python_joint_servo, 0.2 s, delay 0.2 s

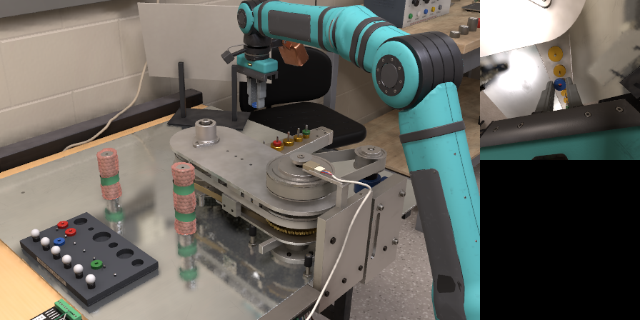R joints 77 23 73 0 84 77, 250 -805 208, 0 1 -100, 43 -90 0, 23. Base. Camera 638 534 730, -22 -87 -45, -97 25 0
arm.servo_j([1.341, 0.403, 1.274, 0.005, 1.465, 1.352])
arm.gripper.move(0.023)
base.move(0.000, 0.000, 0.000)

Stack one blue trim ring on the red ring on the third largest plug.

arm.servo_j([1.425, 0.437, 1.369, -0.001, 1.334, 1.269])
arm.gripper.move(0.000)
